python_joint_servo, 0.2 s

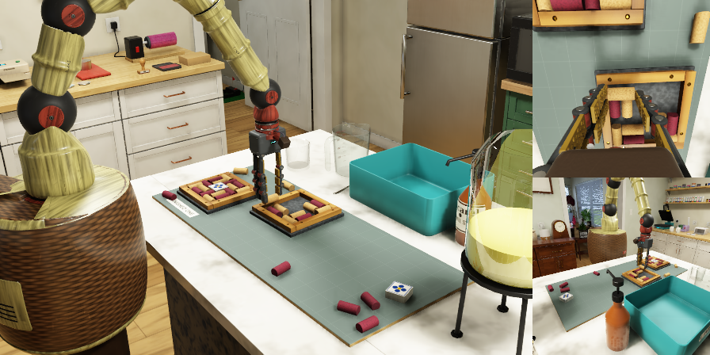R joints 32 21 38 90 0 30 -101, 490 -291 78, 0 0 -100, 93 -37 0, 44. Torso joints 385. Base. Camera -879 -1191 832, 76 51 -40, 54 -84 -5
arm.servo_j([0.565, 0.366, 0.670, 1.573, 0.000, 0.529, -1.757])
arm.gripper.move(0.044)
torso.move(0.385)
base.move(0.000, 0.000, 0.000)

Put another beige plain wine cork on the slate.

arm.servo_j([0.566, 0.375, 0.671, 1.568, 0.000, 0.525, -1.768])
arm.gripper.move(0.040)
